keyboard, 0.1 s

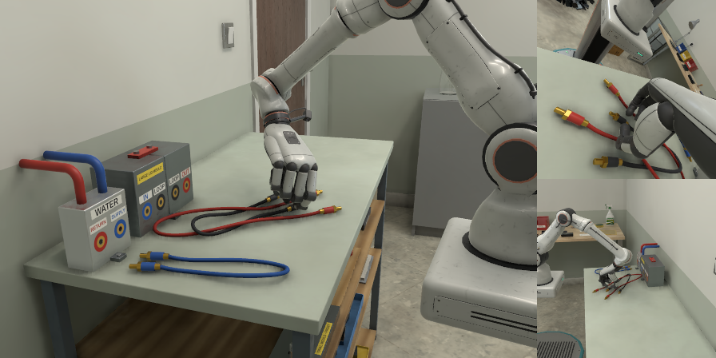R 43 430 1055, -17 98 -6, 50 3 -87, 9, tips 24 45 155, 25 89 157, 9 62 105, -14 57 94, -30 56 85. Base. Camera 442, -1 32 95, 100 2 0

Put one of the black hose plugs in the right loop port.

> r14 w4 i1 q1 l1 x1 index 1 0 0
